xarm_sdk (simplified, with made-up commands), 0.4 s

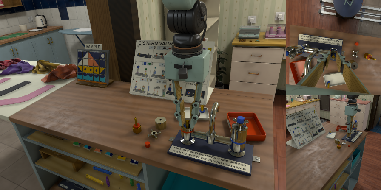R 744 -145 969, 0 0 -100, 0 100 0, 27. Camera 141 -331 1399, 77 45 -46, 46 -88 -10
arm.set_servo_cartesian([744.4, -144.7, 969.0, 179.9, 0.0, -179.8])
arm.set_gripper_position(128)

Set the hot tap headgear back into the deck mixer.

arm.set_servo_cartesian([744.1, -143.0, 996.6, 179.9, -0.1, -179.8])
arm.set_gripper_position(244)
